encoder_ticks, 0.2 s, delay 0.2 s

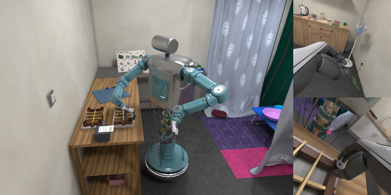R joints 53 25 -64 81 90 -86 -88, 389 -88 66, 0 1 -100, -69 72 1, 30, tips 15 24 124, 24 69 125, 6 70 125. L joints 83 81 -110 122 0 -62 172, 505 423 222, 78 -25 -57, -31 -95 0, 13, tips 15 -33 124, 21 -61 125, 4 -61 125. Torso joints 370. Base. Camera 1194 1092 1020, -57 -68 -47, -76 65 -1
2647,2332,1315,2965,3068,1070,1045,30,15,24,124,24,69,125,6,70,125,2996,2971,802,3438,2049,1341,4009,13,15,-33,124,21,-61,125,4,-61,125,370,0,0,2048

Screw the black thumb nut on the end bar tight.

2645,2332,1315,2966,3066,1073,1053,19,15,30,124,24,62,125,6,64,125,2996,2972,802,3438,2049,1341,4009,13,15,-33,124,21,-61,125,4,-60,125,370,0,0,2048
